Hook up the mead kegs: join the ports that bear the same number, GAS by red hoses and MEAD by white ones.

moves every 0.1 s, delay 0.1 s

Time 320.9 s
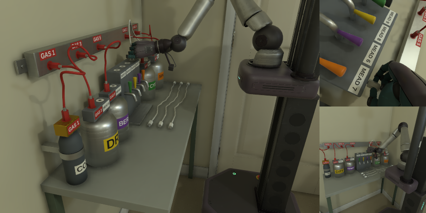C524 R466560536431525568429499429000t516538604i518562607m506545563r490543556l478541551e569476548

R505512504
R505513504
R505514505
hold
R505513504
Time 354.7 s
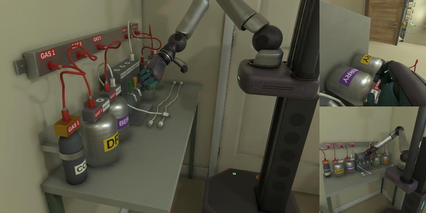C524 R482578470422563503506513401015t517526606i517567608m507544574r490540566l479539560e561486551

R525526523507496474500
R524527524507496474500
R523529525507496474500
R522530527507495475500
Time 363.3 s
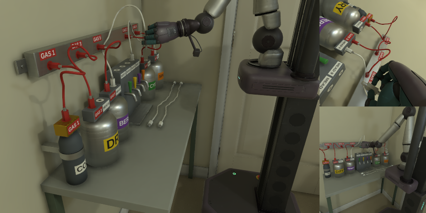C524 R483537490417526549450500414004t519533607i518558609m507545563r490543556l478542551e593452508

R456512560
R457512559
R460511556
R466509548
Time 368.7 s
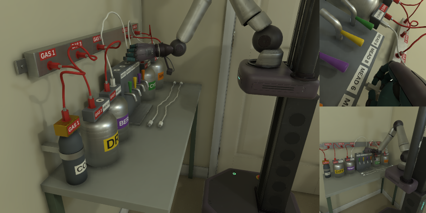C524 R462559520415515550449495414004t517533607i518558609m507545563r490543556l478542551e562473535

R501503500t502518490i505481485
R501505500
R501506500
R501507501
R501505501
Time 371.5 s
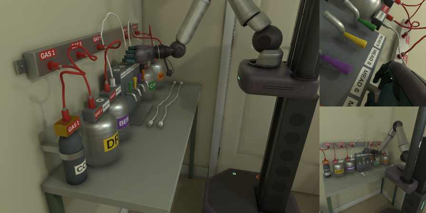C524 R462561519415516549449495414011t517528606i517566608m506543574r490541565l479540558e561474535

R501495501
R501496500
hold
hold
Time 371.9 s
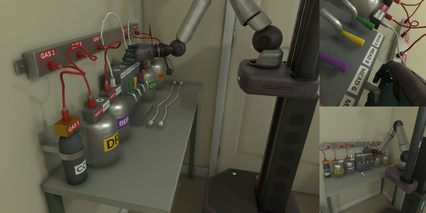C524 R462559520415516549449495414011t517528606i517566608m506543574r490540566l479539559e562473535

hold
R500496501499499497500
R499493502499499495500
R498490503498499492500
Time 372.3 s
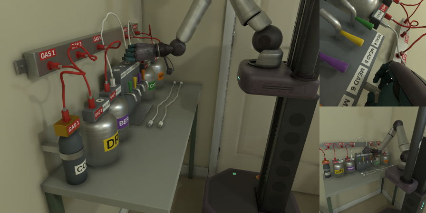C524 R462559520415517549450495414011t517528606i517566608m506543574r490540566l479539559e562473535

R499489503498499490500
R499489502498500490500
R500490502499500492500
R500493501499500495500
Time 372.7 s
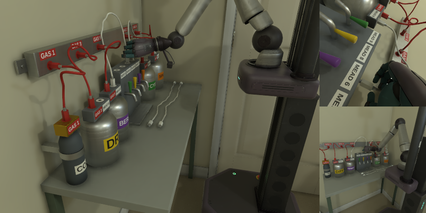C524 R461556520416526548450498413011t517528606i517566608m506543574r490540566l479539559e567469533

hold
hold
R501499501500500499500
hold
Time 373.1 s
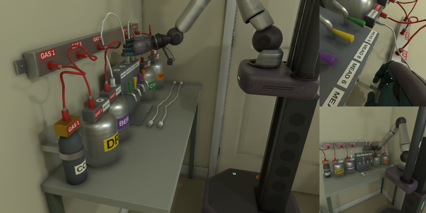C524 R461555520417529548450499413011t517528606i517566608m506543574r490540566l479539559e569467532

hold
hold
Rt500505500i501495500
hold
Ri500495500
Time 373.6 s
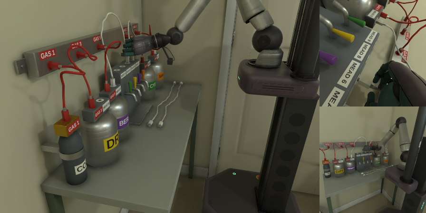C524 R461555521417530548450500413010t517529606i518565608m506543574r490540566l479539559e570467532

Ri500495500
Rt500501500i500495500
Rt500502500i501494500
Rt500503500i501494500
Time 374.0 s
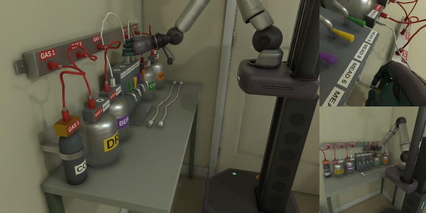C524 R461555521417530548450500413002t517534607i518558608m506543574r490540566l479539559e570467532

Rt500503500i500497499
Rt500499500
Rt501511493i502488492m500501499r500500498l500501499
Rt503521486i505479484m500500497r500500497l501500497
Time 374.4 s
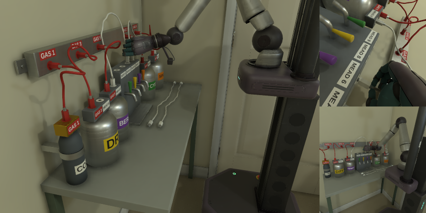C524 R461555521417530548450500413000t517535607i518555609m506543574r490540566l479539559e570467532

Rt504527480i506474478m500500497l501500497
R502500500m500500497r500500497l501501497
Rm500500497r500500497l501500497
Rt504525482i506475480m500500497r500500497l500500498
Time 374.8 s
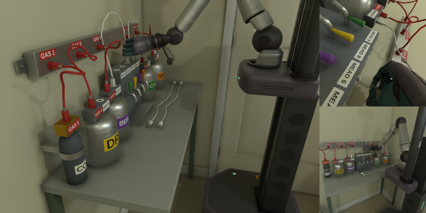C524 R461555521417530548450500414000t518537605i519553607m506543571r490540563l479539556e570467532

Rm500500497r500500497l500500498
Rt504525481m500500497r500500497l500500498
Rm500500497l500501498
hold
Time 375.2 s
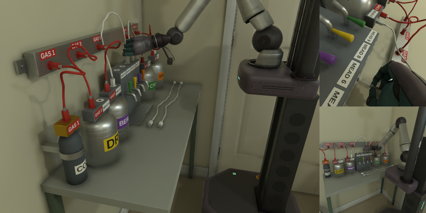C524 R461555521417530548450500414000t518538605i519553607m506544567r491540559l479540553e570467532

Rm500501497r499501499l500501499
R501500500
R500500500
R500501500i506474479m500501499r500501499l500501499
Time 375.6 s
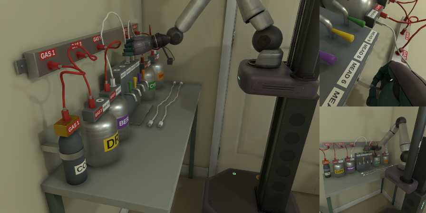C524 R461555521417530548450500413000t518538605i519554607m506544563r490541557l479541552e570467532

R499503500
R500506501
R500509501r500502499
R501512502
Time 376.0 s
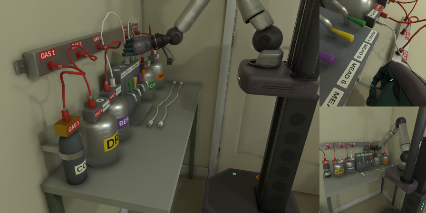C524 R461555520417529548450500413000t518538605i519554607m506545562r490541557l478542551e569467532

R502515502
R502516503
R502515503
hold
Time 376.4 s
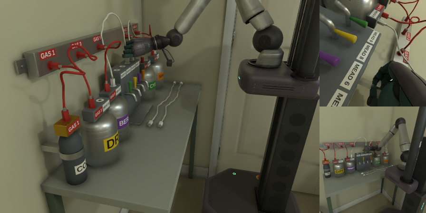C524 R460557521417529548450499413000t517539604i519554607m506545562r490543556l478542551e567468533

R503512502
hold
hold
R503508500
R502504499
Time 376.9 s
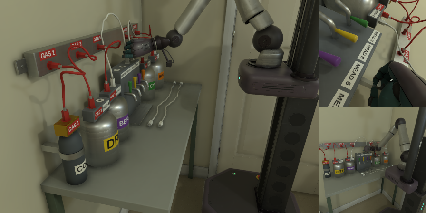C524 R460557521417529548450499413000t515539604i519554607m506545562r490543556l478542551e567469533

R502500499
R502497499
R502496499
R502495499e503498502
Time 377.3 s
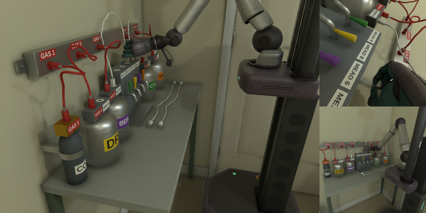C524 R460557521417530548450499414000t516539604i519553607m506545562r490543556l478542551e568468533

Re502499502
hold
hold
hold
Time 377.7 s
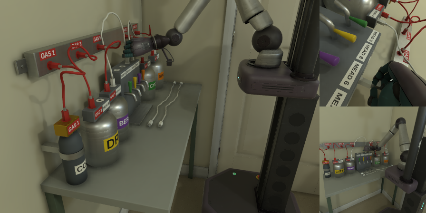C524 R460556521417530548450500414000t516539604i519553607m506545562r490543556l478542551e568468533

Rt506524483i506475479
Rt504517490i504482487m500499503r500499502l500499501
Rt503503499i501498496m500499506r500499504l501498505
R501497500t502492502i499510500m500498507r500497507
Rt502490503i498512500m500499507r500498507
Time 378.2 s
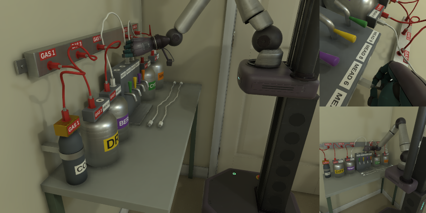C524 R460556521417530548450500413000t516538604i519554607m506544565r490542558l478540553e568468533

Rt500490503i498511501m500500506l500500502
R501501500t500496501i499504501l500500502
Rr500500502
Rt500501499i500498500m500500501l500500502
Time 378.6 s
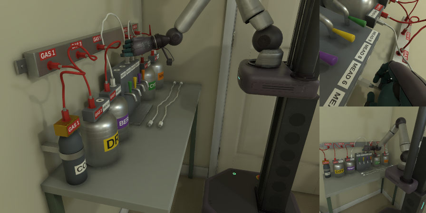C524 R460556520417529548450500413012t518528607i517566608m506544573r490540565l479540557e569467533

hold
R501500501
R502500500l501500501
R504500499
R511498495
R518497491499500500500
